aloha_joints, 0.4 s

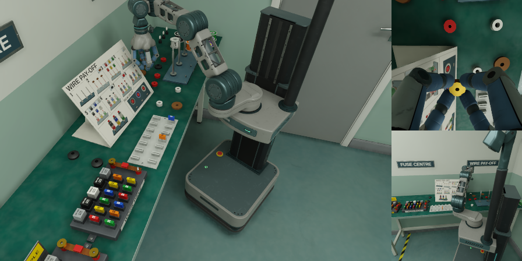R joints 12 81 36 58 -71 90 -89, 273 -440 179, 1 8 -100, 39 92 7, 19, tips 0 -18 157, 20 0 157, 0 20 157, -18 0 157. Torso joints 521. Base. Camera 1019 438 869, -57 -43 -70, -64 77 5
[0.207, 1.416, 0.636, 1.014, -1.233, 1.566, -1.557, 0.12, 0.000, -0.018, 0.157, 0.020, 0.000, 0.157, 0.000, 0.020, 0.157, -0.018, 0.000, 0.157, 0.521, 0.000, 0.000, 0.000]

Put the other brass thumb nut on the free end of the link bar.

[-0.190, 1.574, 0.700, 0.946, -1.256, 1.584, -1.730, 0.03, 0.000, -0.007, 0.152, 0.003, 0.000, 0.148, 0.000, 0.003, 0.148, -0.001, 0.000, 0.148, 0.521, 0.000, 0.000, 0.000]
